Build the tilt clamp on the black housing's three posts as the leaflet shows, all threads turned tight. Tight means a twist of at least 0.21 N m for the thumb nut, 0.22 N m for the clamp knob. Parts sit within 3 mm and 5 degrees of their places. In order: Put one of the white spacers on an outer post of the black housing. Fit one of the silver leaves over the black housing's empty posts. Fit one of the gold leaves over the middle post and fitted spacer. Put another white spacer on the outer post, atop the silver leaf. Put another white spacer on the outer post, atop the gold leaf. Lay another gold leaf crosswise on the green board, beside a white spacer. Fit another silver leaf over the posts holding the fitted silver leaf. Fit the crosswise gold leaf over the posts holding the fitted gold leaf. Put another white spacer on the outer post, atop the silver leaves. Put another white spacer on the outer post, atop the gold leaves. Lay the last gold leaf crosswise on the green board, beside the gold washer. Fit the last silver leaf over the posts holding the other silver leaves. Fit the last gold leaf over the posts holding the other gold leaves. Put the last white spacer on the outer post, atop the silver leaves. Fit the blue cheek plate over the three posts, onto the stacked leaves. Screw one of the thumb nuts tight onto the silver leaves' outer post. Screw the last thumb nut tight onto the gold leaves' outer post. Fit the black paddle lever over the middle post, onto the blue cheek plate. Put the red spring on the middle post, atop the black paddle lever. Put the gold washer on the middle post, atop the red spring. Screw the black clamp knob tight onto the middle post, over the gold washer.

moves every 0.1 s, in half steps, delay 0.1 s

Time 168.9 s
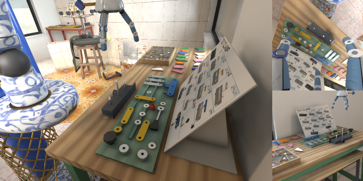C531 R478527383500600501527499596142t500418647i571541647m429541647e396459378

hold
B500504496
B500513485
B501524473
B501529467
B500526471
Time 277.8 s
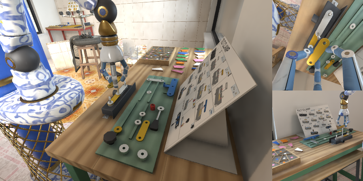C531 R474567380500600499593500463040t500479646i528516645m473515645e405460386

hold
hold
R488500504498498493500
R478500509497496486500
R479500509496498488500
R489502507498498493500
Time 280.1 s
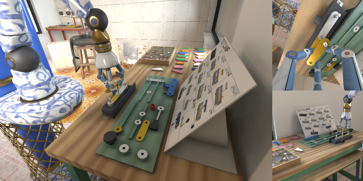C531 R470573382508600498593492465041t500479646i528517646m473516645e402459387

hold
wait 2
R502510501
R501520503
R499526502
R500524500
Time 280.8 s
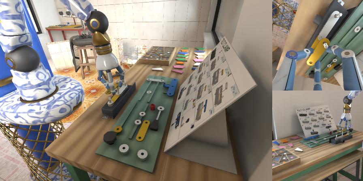C531 R470575382508600498593492465041t500479646i528517646m473516645e403460387

R500518500
R500512500499500497500
R498506499
R500502500500500500500
R500500500
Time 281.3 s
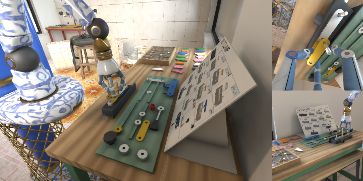C531 R470580382509600497593491465041t500479646i528517646m473516645e406461386

hold
hold
R500508500
R500516500
R498516499
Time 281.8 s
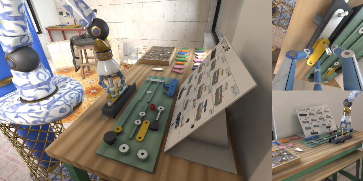C531 R470581382509600497593491465041t500479646i528517646m473516645e408461386

R497512501
R499508502
R500502500
hold
hold
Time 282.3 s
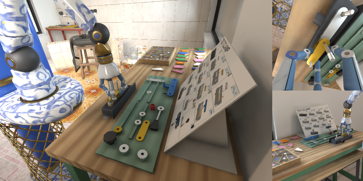C531 R470583382509600497593491465041t500479646i528517646m473516645e409462385

hold
R500508500
R500514500501500503500
R503512499504500512500
R503506499508500520500
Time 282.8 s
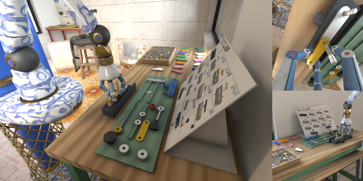C531 R470586382505600498594495465041t500479646i528517646m473516645e412463384

R503504499507500515500
hold
hold
R499498502
Rt500508497i500496500m501496500
Rt500503499i500498500m500498500
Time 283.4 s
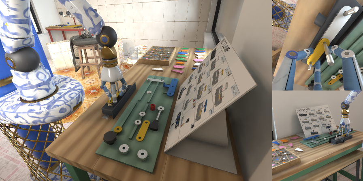C531 R470586382498600502594502465041t500479646i528517646m473516645e415464382

R500500500t500499500i501500500m499500500
Rt500498500i502500500m499500500
Rt500498500i503501500m498501500
Rt500498500i503501500m497501500
Rt500493500i506503500m494503500
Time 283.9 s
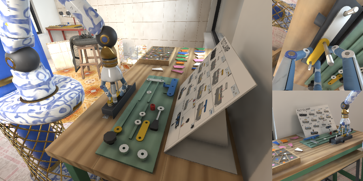C531 R470586382498600502594502465045t500476646i529518646m471517646e415464382

Rt500488500i507503500m493503500
Ri505502501m496502501
Ri502500501m499501501
R500498500i499499501m502499501
R500490500t500499500i497498500m503498500
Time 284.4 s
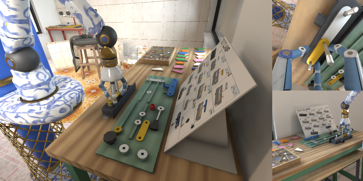C531 R470586382498600502594502465062t500465647i536521647m465520646e415464382

R500482500i496498500
R500476500i497498500
R500478500
R500488500
R500496500
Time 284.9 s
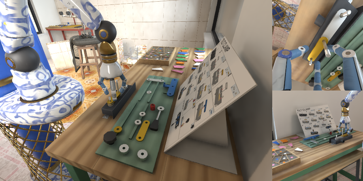C531 R470581382498600502594502465057t500464647i532519647m468518647e412463383

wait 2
Rt500497501i502501501m498501501
Rt500486503i511506503m489507503
Rt500471504i525514503m475515503
Rt500465501i533519500m466520500
Rt500470498i530517497m471517497
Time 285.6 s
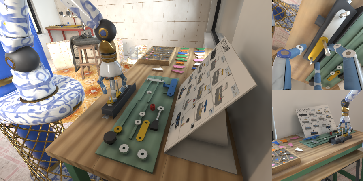C531 R470581382498600502594502465081t500451650i541524650m458524650e412463383

Rt500482497
Rt500488497
Rt500494498
hold
R500496500t500511500i495498500m504497500
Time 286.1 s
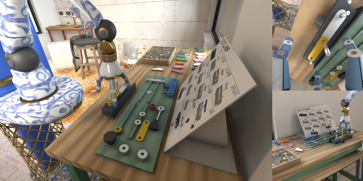C531 R470581382498600502594502465142t500417647i571541647m430541647e412463383

R501492498t500513500i490495500m509494500
R501486498t500512500i491495500m510494500
R499478497t500508499i492495499m509495499
R500476487t500506499i492495499m509495499
R503486474t500505500i491495500m510495500
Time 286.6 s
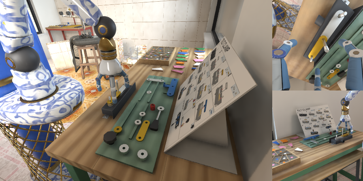C531 R470578382498600502594502465122t500431647i561535647m440534647e410462384

R510496461498502499500t500505500i490494500m511494500
R517504453t500506500i490494500m511494500
R524506447t500507500i490494500m510494500
R531506445t500508500i490494500m510494499
R536506447499502497500t500508500i490494497m510494495
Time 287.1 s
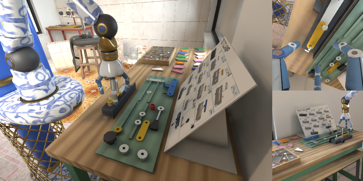C531 R474577371498600501593502464094t500440646i547527647m455526646e412463380

R539504451t500508500i490494494m510494492
R543504452t500508500i490494490m511494488
R545504453t500509499i489494488m511494490
R544506455t500512494i490494492m510494494
R545510459t500512490i490495495m509495497
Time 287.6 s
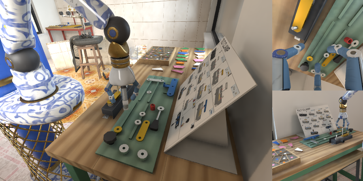C531 R485578358499600501593501463061t500453646i530518637m472517635e421469373

R538514465499502497500t500512487i492496498m505497499
R530520471t500511491m504498500
R518526481t500509495i497498500m502499500
R509530493t500507499i499499500e514516486
R505526498t500506500e509512488
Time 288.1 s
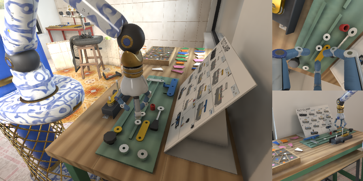C531 R495584349500600501593500463033t500472633i520512633m480512633e430477367

R500518500t500495502i498499499m502499499
R500512500t500503500i500499500m500499500
Rm500499500
Ri501500500m499500500
hold
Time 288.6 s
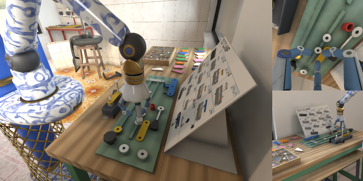C531 R495588349500600500593500463029t500475633i519511632m481511632e431478366

hold
hold
R500516500
R502532501
R502534501
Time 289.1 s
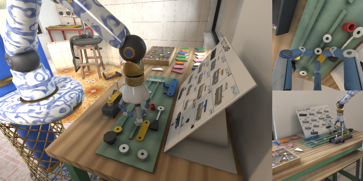C531 R495590349500600500593500463029t500478633i520511632m480511632e431479366

R500526500
R500514500
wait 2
Rt500502500i498499500m502499500
Rt500504500i496498500m504498500
Rt500504500
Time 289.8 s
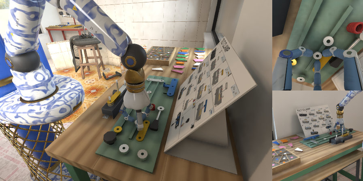C531 R495595349500600500593500463028t500478633i520511632m480511632e434481365

Rt500504500i496498500m504498500
Rt500504500i496498500m504498500
Rt500504500i496498500m504498500
Rt500504500i496498500m504498500
Rt500500499i498499498m502499498
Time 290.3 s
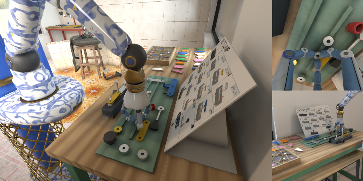C531 R495595349500600500593500463017t500484633i515508633m485508633e434481365

Rt500502497i495497496m505497496
Rt500504496i492496494m508496494
hold
Rm507496495
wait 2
R500484500
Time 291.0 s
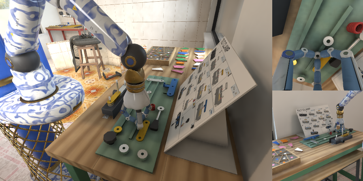C531 R495595349500600500593500463017t500483632i515508633m486508632e434481365

R504468508
R522458538
R538458571
R534464600
R519468618
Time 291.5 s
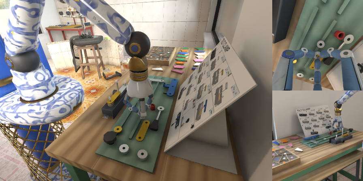C531 R500587357500600500593500463017t500483632i515508633m486508632e433479370

R489472624
R460478622
R436484615500500500500
R428488603
R431490590
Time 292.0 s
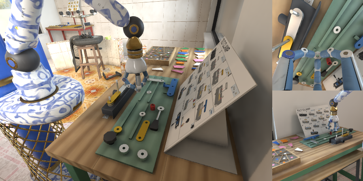C531 R494580389501600500593499463017t500483632i515508633m486508632e427471385

R443492573
R464496544
R484498522
R495500509
hold
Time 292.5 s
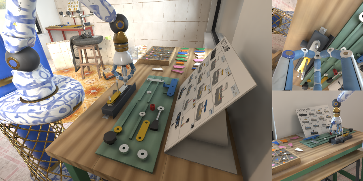C531 R481579405501600500593499463017t500483632i515508633m486508632e418465391

hold
hold
hold
R497500508
R494500517
R496502518
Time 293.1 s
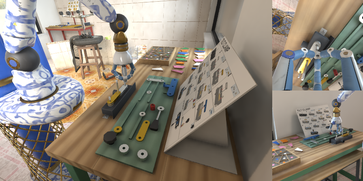C531 R481579406500600500593500463017t500483632i515508633m486508632e419465391

R498506512
R499516504
R498526499
R500534500
R500536500
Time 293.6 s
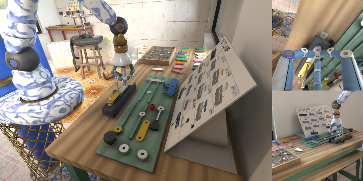C531 R480582409500600500593500463017t500483632i515508633m486508632e420466392

R500526500
R500514500
hold
hold
Rt500503498i494497496m505496496
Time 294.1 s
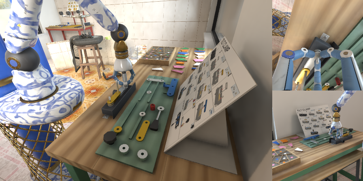C531 R480588409500600500593500463017t500483632i515508632m485508632e424468393

Rt500501500i498499499m502499499
Rt500499500i501500500m499500500
Rt500499500i501501500m499501500
Rt500498500i502501500m498501500
Rt500497500i503502500m497502500
Rt500495500i505503500m495503500
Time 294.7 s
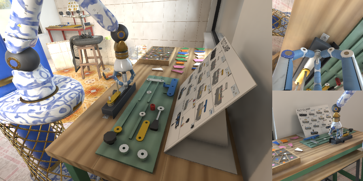C531 R480588409500600500593500463020t500482632i516508632m484509632e424468393

hold
Rt500497500
hold
R500496500t500500501i499500500m500500501
R500484500t500501500i499500500
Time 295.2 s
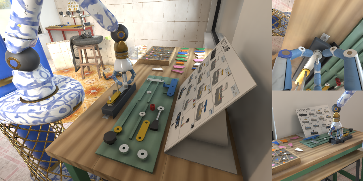C531 R480588409500600500593500463030t500477632i520511632m480511632e424468393

R502474494
R519478473500504500500m501500500
R536486447500508500500
R554498424500514500500
R562504408500516500500
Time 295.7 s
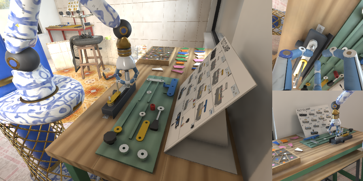C531 R486583401500600500591500459029t500478632i519511632m480511633e423468390

R560510401500518500500
R553510398498520499500
R537510392498522499500
R527512393498524499500
R513512407499522497500
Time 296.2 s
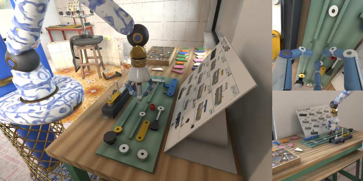C531 R499586373499600500582501442029t500478632i519511632m480511633e433476380

R503508429499518497500
R499504457500510500500
R499502480500504500500
R500500494498502499500
hold
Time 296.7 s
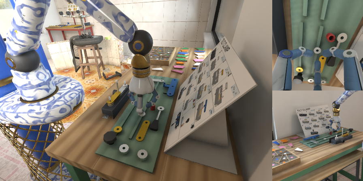C531 R500588360500600500575500433029t500478632i519511632m480511633e435479374

hold
hold
hold
R499516502e503506491
R497532501
R497534501
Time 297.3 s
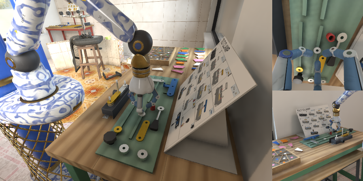C531 R500589360500600500575500433029t500478632i519511632m480511633e435479373

R500526500
R500514500
hold
hold
R500500500t500502500i498499500m503498499
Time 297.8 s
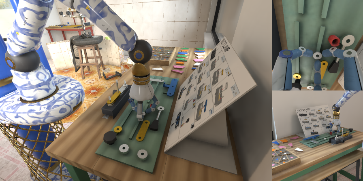C531 R500595360500600500575500433029t500478632i519511632m480511633e437482372

Rt500504500i496498500m505497499
Rt500504500m505497500
Rt500504500i496498500m504498500
Rt500503500i496498500m504498500
Rt500503500i496498500m504498500
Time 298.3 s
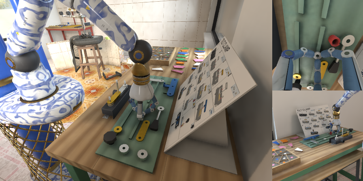C531 R500595360500600500575500433018t500482632i515509632m486508633e437482372

Rt500499500i499500500m501499500
Rt500501498i497498497m503498497
Rt500503497i495497495m505496495
Rm506497496
Rt500506498i493496496m507496496
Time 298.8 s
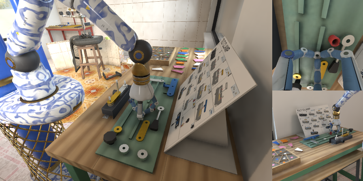C531 R500595360500600500575500433017t500482632i515508632m486508632e437482372

Rt500506497
hold
R500498500m507495495
R500488500
R495474502
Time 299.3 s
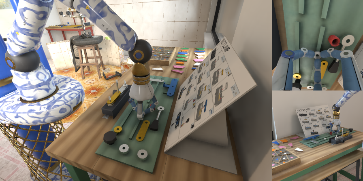C531 R500595360500600500575500433017t500483632i515509632m486508633e437481372

R473462509500492500500
R447456517500484500500
R421454524502476501500
R405454531502472501500
R401456532500470500500
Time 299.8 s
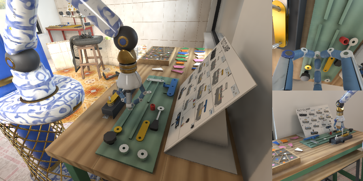C531 R487584364501600500583500444017t500483632i514508632m486508633e426472375

R405460531499472502500
R427478524501478503500
R447494517501484503500
R473506509501490503500
R492508504
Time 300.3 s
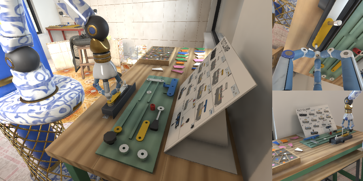C531 R467578370501600500593499462017t500483632i514508632m486508633e407461382

R500506500
hold
hold
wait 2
R499500508
R499500515
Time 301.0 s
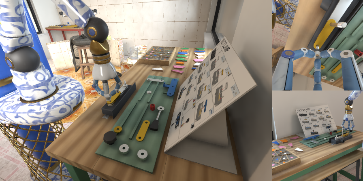C531 R467579371500600500593500463017t500483632i514508632m486508633e407462382

R497502514i493495495
R498506510
R500516506
R499524502
R500530500
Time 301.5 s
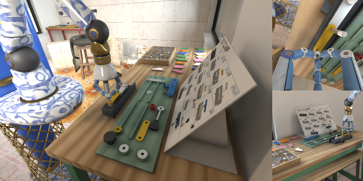C531 R467581374500600500593500463017t500483632i515508632m486508633e408462382

R500532500
R500524500
R500512500
hold
R500502500
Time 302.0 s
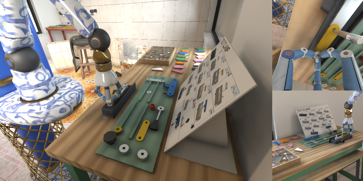C531 R467587374500600500593500463017t500483632i515508632m486507633e412464380

hold
hold
R500500500
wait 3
Rt500503498i496497497m505497497
Rt500501500i499499500m501499500
Rt500499500i501500500m499500500
Rt500498500i502501500m498501500
Rt500497500i502502500m497502500
Rt500496500i503502500m496503500
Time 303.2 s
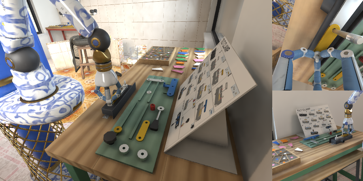C531 R467587374500600500593500463019t500481632i516508632m485508633e412464380

Rt500496500i504503500m495503500
Rm496503500
hold
Ri501501500
R500494500t500497500i503502500m497502500
R500478500t500491500i508505500m492504500
